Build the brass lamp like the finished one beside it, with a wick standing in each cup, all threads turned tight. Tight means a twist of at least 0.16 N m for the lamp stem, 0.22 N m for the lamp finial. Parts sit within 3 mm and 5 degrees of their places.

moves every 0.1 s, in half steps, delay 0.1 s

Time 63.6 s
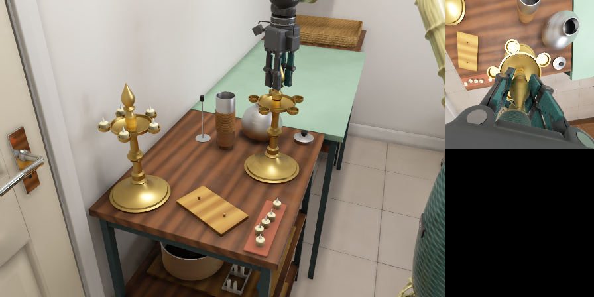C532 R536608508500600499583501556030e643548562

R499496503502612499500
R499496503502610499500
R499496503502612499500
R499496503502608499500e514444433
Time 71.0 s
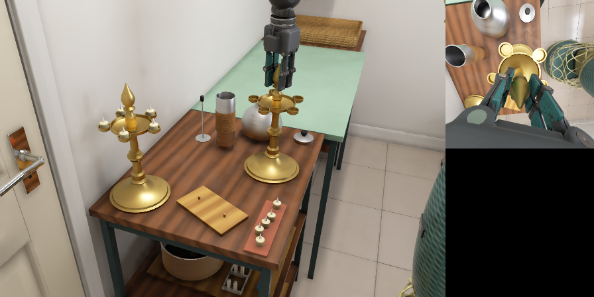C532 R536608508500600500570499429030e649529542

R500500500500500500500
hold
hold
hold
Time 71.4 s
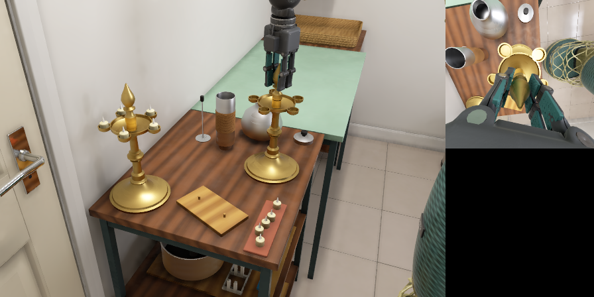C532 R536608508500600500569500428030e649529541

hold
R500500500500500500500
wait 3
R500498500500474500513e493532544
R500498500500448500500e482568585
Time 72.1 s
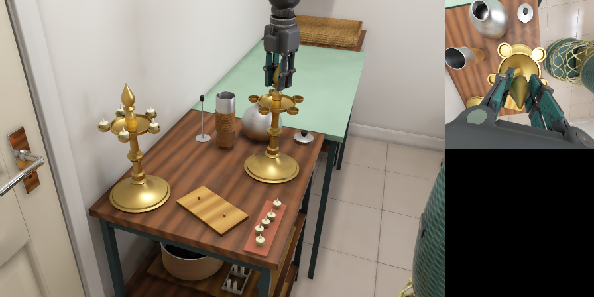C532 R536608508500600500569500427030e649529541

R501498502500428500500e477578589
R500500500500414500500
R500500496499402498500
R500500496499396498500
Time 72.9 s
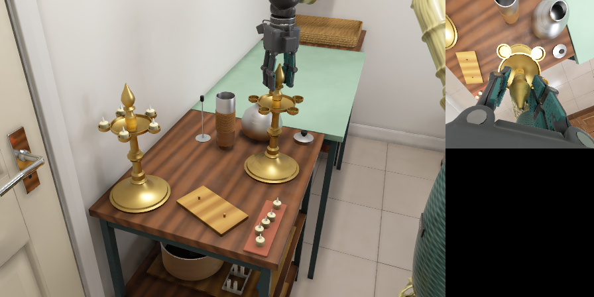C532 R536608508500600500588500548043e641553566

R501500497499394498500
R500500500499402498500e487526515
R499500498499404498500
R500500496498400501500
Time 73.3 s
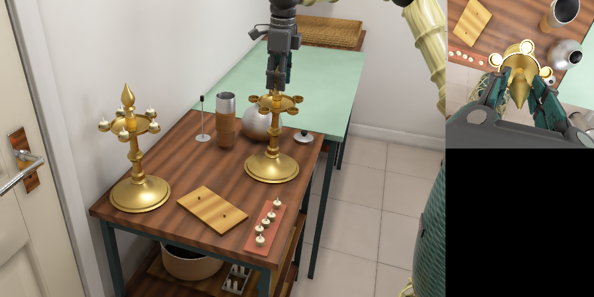C532 R536608508500600500527500596043e637560571

R499500498498394501500
R500500500499394498500
R499500498499394498500
R499500498500394500500
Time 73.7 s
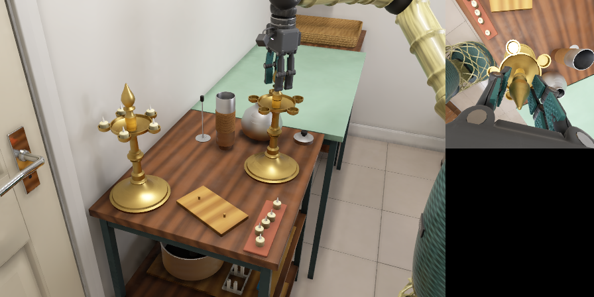C532 R536608508500600500451500587043e634567574

R500500500500394500500e481536516
R500500500499394498500
R499502498499396498500
R501500497499396498500
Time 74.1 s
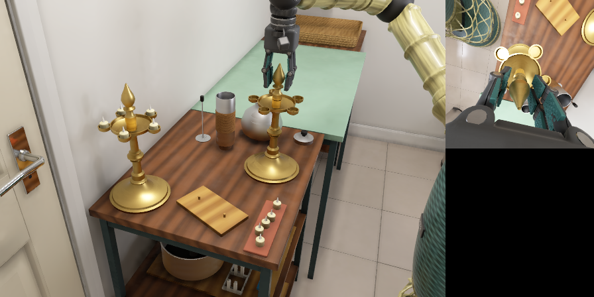C532 R536608508500600500404500526043e630574577

R501500497500396500500
R499500498498394501500
R500500500499394498500e483532511
R500500500499394498500
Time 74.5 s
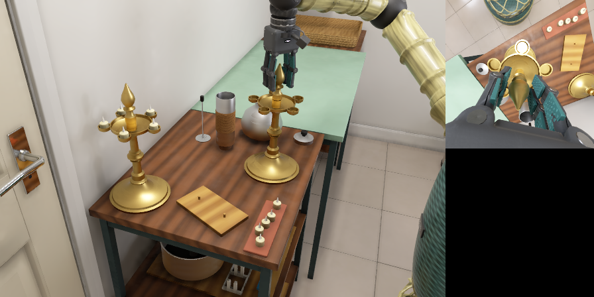C532 R536608508500600500413500450043e627580580

R499500498499396498500
R499500498500424500500
R499500498500464500500
hold
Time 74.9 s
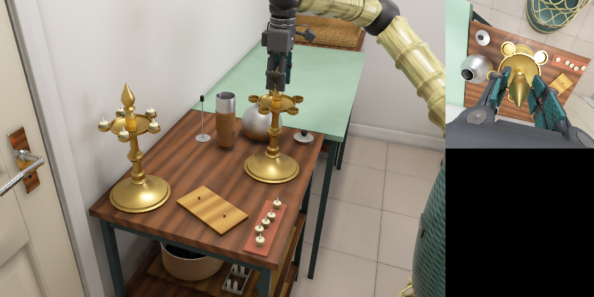C532 R536608508500600500467500406043e624585581

hold
R501498497500524500476e515476495
R500498500500550500500
R502498499503576501500
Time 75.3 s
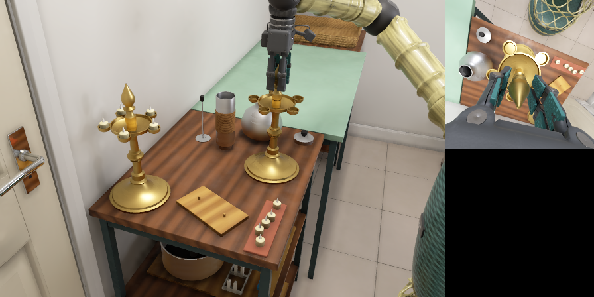C532 R536608508500600500465500406040e625583581

R499498498503596501500
R499498498500606500500
R499498498500604500500
R499498498502604499500
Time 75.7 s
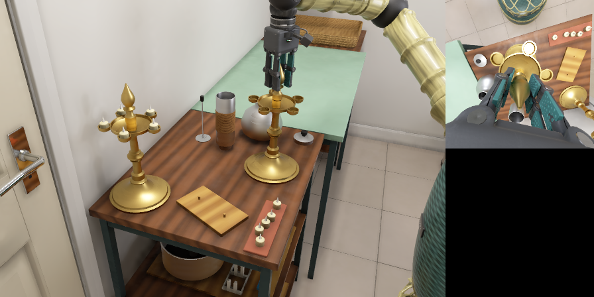C532 R536608508500600500414500448031e629577579

R499498498503606501500
R499498498503608501500
R499498498500606500500
R499498498501606502500
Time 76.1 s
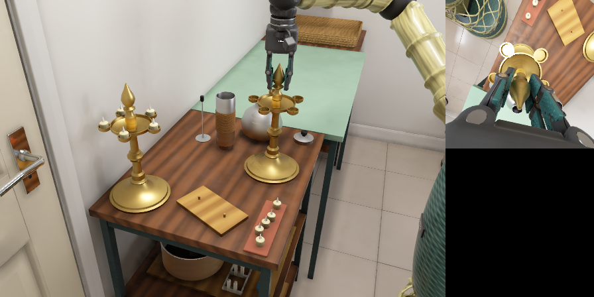C532 R536608508500600500403500525031e632570576

R499498498503604501500
R499498498503606501500
R499498498503608501500
R499498498503606501500e513474485
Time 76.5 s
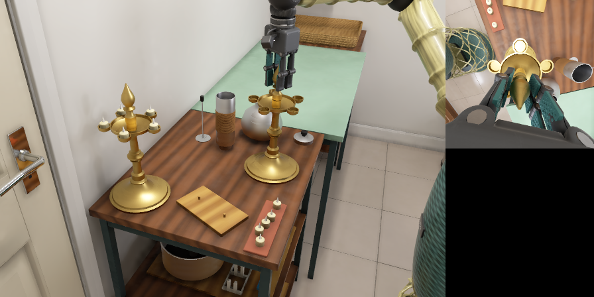C532 R536608508501600500450501586031e636562572

R497498499503600501500e506482490
R497498499503596501500
R497498499503600501500
R498498501504608500500
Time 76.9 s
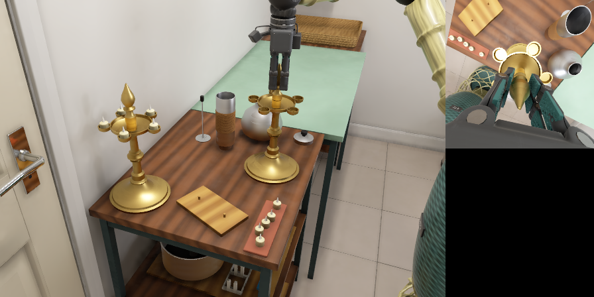C532 R536608508500600499524501597031e639557569

R498498501504610498500e516456465
R500498500504610498500
R498498501502610499500
R498498501502612499500
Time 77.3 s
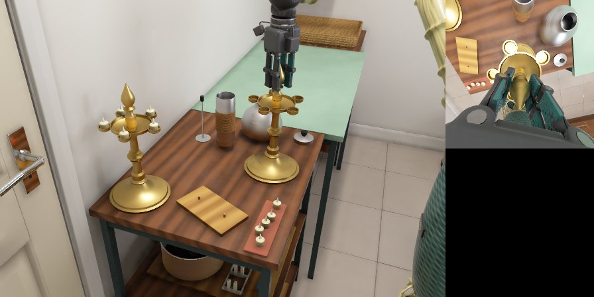C532 R536608508500600499587501549031e643548562

R500498500502610499500
R500498500502610499500e515448444
R500498500502610499500
R501498502502602499500
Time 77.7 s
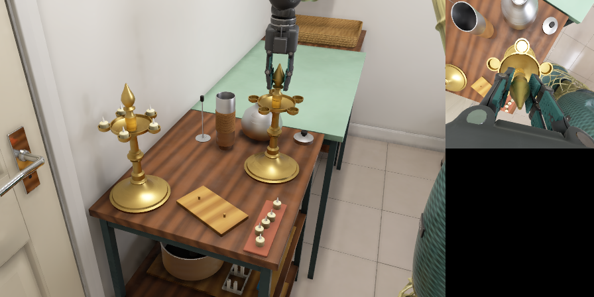C532 R536608508500600499595500469031e647537551

R501496502502560499500
R501496502502520499500
hold
hold
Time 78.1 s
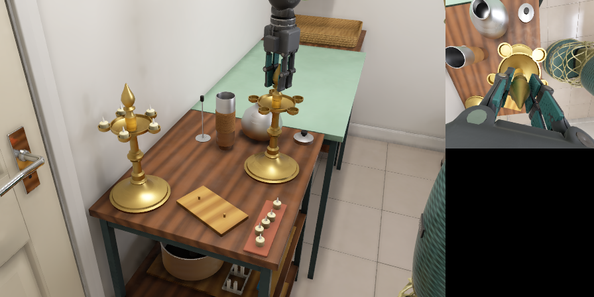C532 R536608508500600499570499428031e649530542

R500500500500500500500
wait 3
R500500500500500500500
hold
hold
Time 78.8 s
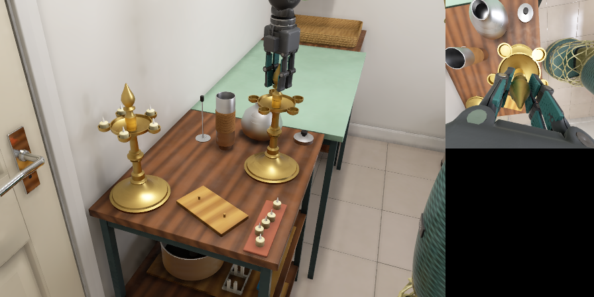C532 R536608508500600499569499428031e649529542

hold
R500498500500474500512e495524531
R500498500500446500500
R501498502500420500500
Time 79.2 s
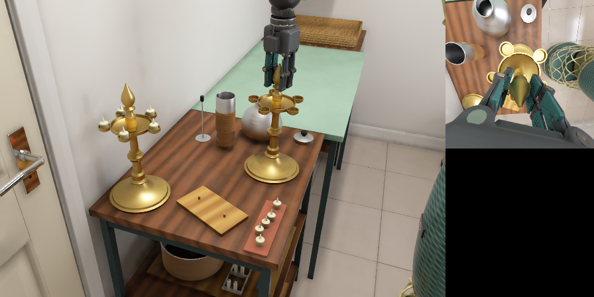C532 R536608508500600500578500437041e648531544

R499498498500400500500e483552560
R498500496500390500500
R498504501499390498500
R501502497499390498500
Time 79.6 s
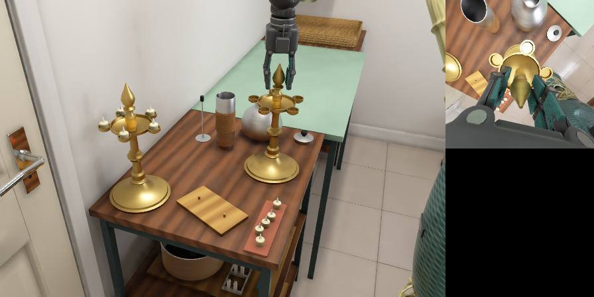C532 R536608508500600501600500506043e645542556

R501500497497390499500
R499500498497390499500
R500500500500390500500
R501500497500390500500e480546532
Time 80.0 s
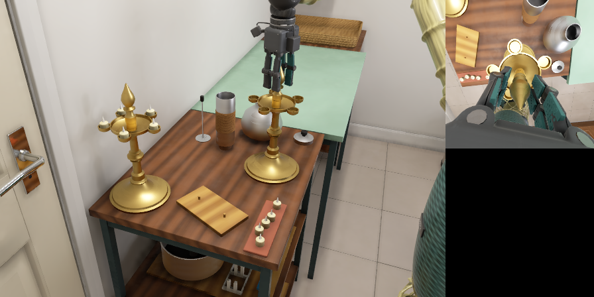C532 R536608508500600500563500578043e641552565

R501500497499388498500
R498502501499388498500
R499500498497390499500
R501498497497392499500
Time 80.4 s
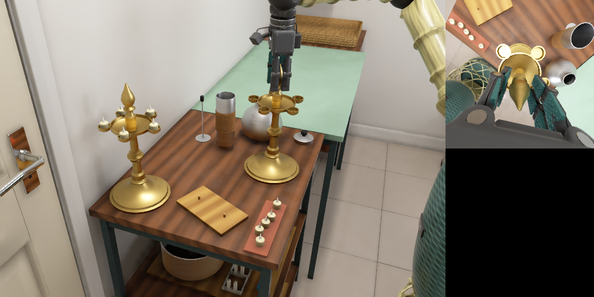C532 R536608508500600500484500599043e637561571

R500500500500394500500
R499502498500394500500e480536519
R499500498499396498500
R499500498499396498500
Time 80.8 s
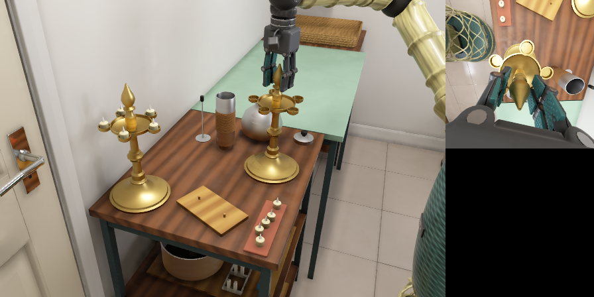C532 R536608508500600500418500557043e633569575

R499500498499394498500
R501500497500394500500
R500500500498396501500
R500500500497394499500e484534512
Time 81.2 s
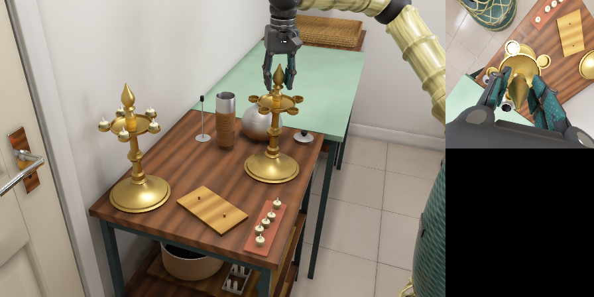C532 R536608508500600500402500481043e630575578

R500500500499396498500
R499502498500396500500
R501500497500394500500
R501500497500416500500
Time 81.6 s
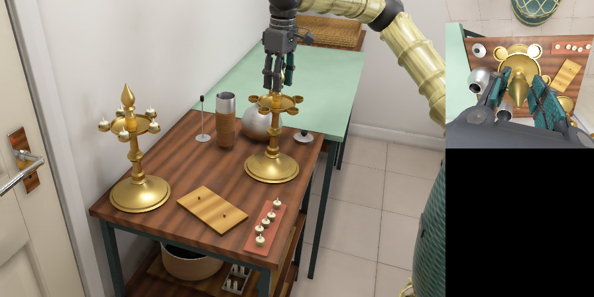C532 R536608508500600500445500417043e626581580

R499500498500458500500
hold
hold
R499498498500500500500
hold
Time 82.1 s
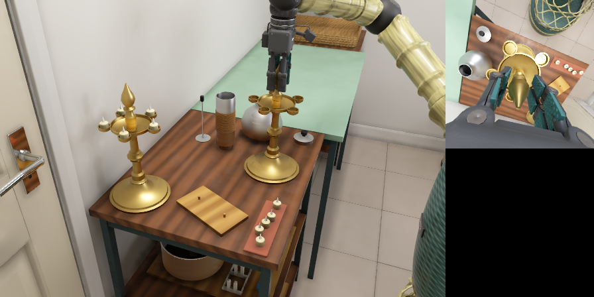C532 R536608508500600500471500404043e625584581

hold
R500500500502524499477e510480493
R500500500502550499500e519464489
R501498497500576500500
R500498496501594502500
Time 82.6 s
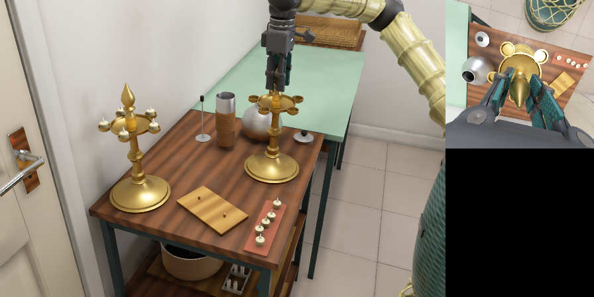C532 R536608508500600501454501411031e627580580

R498498496501604502500
R498498496500606500500
R498498496500606500500
R498498496500606500500
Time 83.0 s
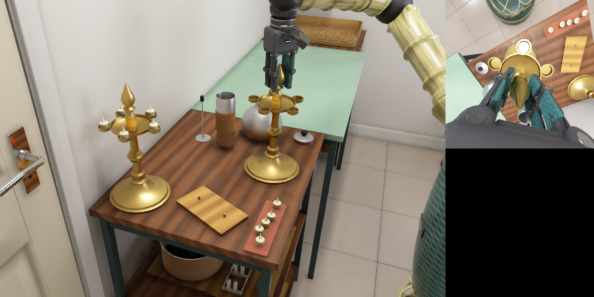C532 R536608508500600500406500466030e631573577

R498498496503606501500e514470487
R498498496503608501500
R498498496500608500500
R498498496501608502500
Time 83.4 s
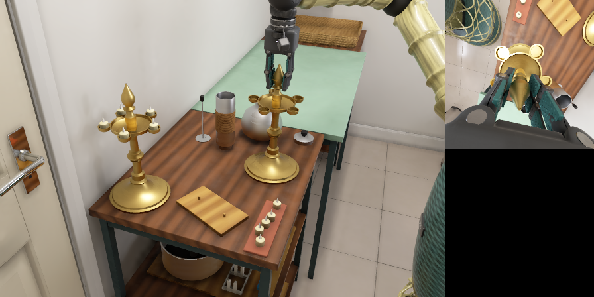C532 R536608508500600500410500544030e634567574

R499498498503606501500
R499498498503600501500e512472483
R498498496503596501500e507482488
R499498498501600502500
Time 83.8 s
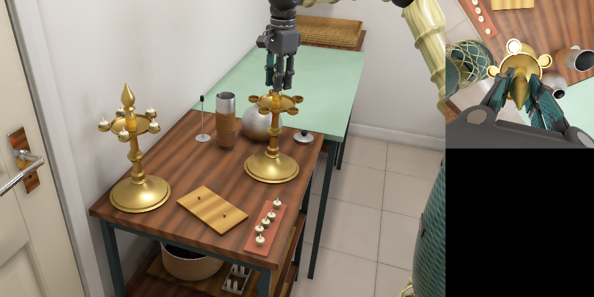C532 R536608508500600500467500594030e638560571

R499498498503608501500
R499498498503610501500
R499498498503610501500
R499496498503612501500e515454463
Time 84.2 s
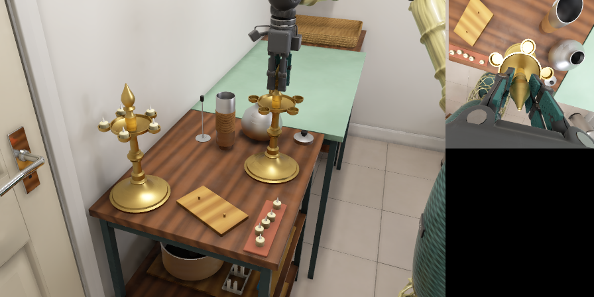C532 R536609508500600499544501590030e641553566

R499496498502612499500
R500496500502610499500
R500496500504610498500
R500496500504612498500
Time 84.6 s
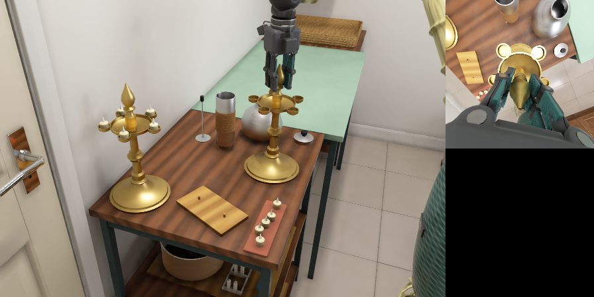C532 R536609508499600499596501528030e645543558

R500496500502610499500
R500496500502610499500
R500496500502596499500e509454437
R500496500502556499500
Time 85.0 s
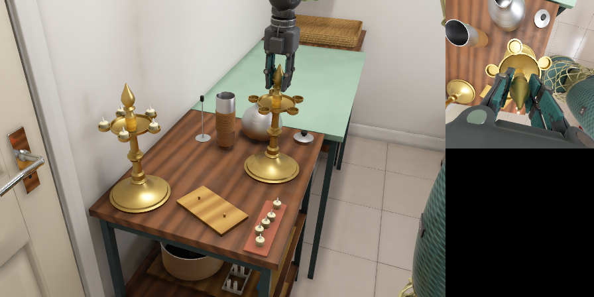C532 R536609508500600500585500448030e649531543

hold
R500496500500502500500
hold
R500496500500492500513e498508514
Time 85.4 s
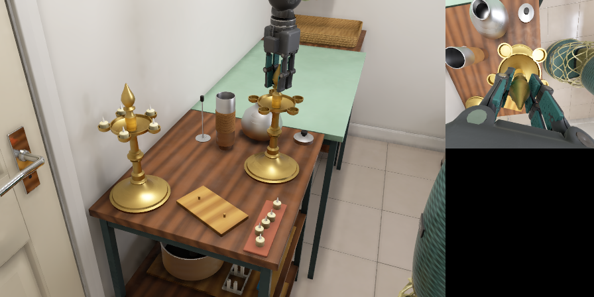C532 R536609508500600500569500428030e649527539

R499496498500470500500e490538552
R499498498500446500500e481570588
R501504502499424498500e477578589
R501502502499410498500
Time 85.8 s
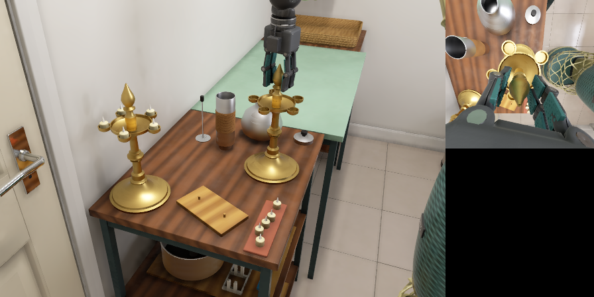C532 R536608507500600500583500444044e647535549

R500500496500400500500
R500500496500394500500
R500502500499392498500e477552545
R500502500497390499500
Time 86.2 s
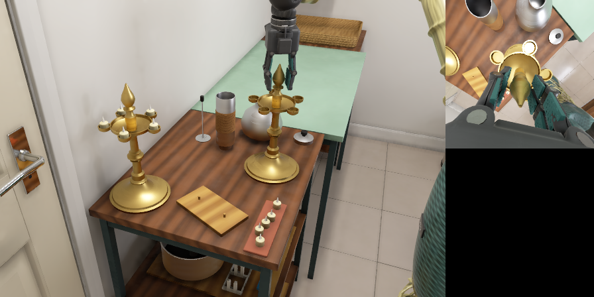C532 R536608507500600501599500515043e643547561

R499500498497388499500
R499500498499390498500
R499500498499396498500
R499500498500404500500e489524514
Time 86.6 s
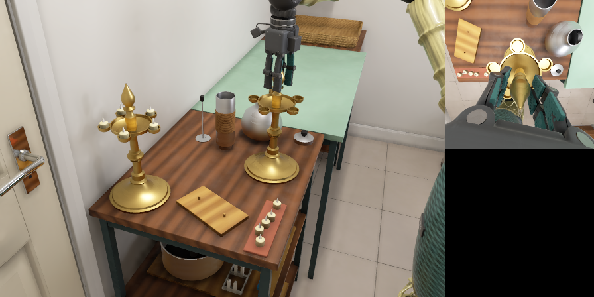C532 R536608508500600500556500583043e639557569

R500500500500404500500
R501500497499398498500
R499500498497394499500
R500500500497392499500
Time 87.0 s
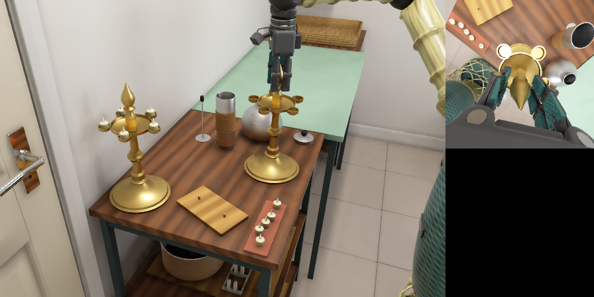C532 R536608508500600500484500599043e636563572

R502500499500394500500
R499500498500394500500
R498500496499394498500
R499500498499394498500e480534514
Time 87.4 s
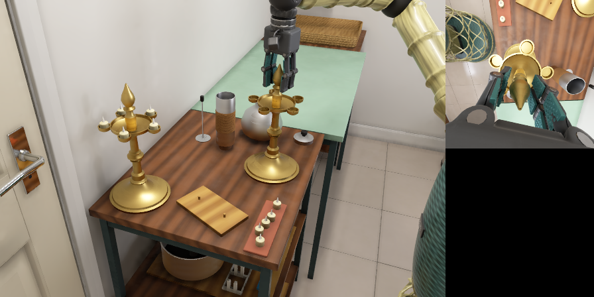C532 R536608508500600500418500557043e633570576

R499500498500396500500
R500500500500394500500
R502500499499394498500
R501500497499394498500
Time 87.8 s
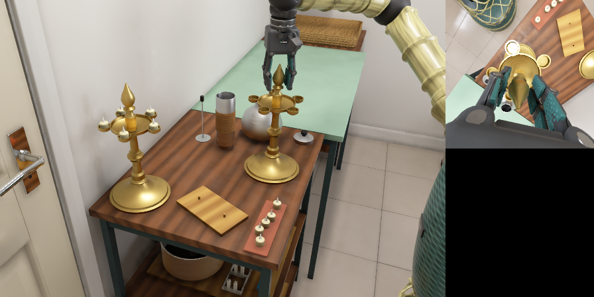C532 R536608508500600500402500481043e629576578

R499500498499396498500
R499500498498396501500e480532510
R499500498498400501500
R500502500500434500500
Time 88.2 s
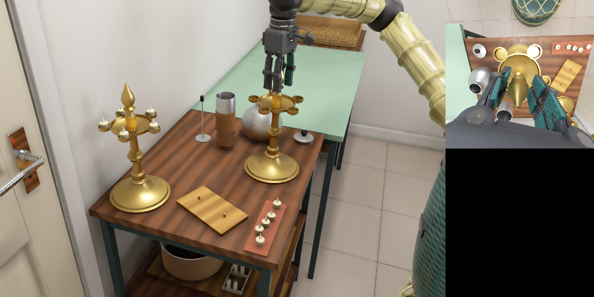C532 R536608508500600500444500417043e626582580

hold
hold
R499498498500500500500
hold
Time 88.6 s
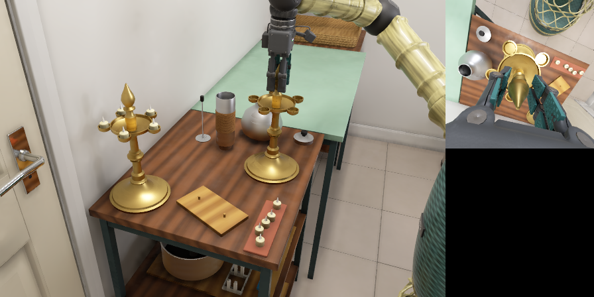C532 R536608508500600500471500404043e624585581

hold
R502500499500524500476e513474491
R502500499500550500500
R502496499500576500500e519464489
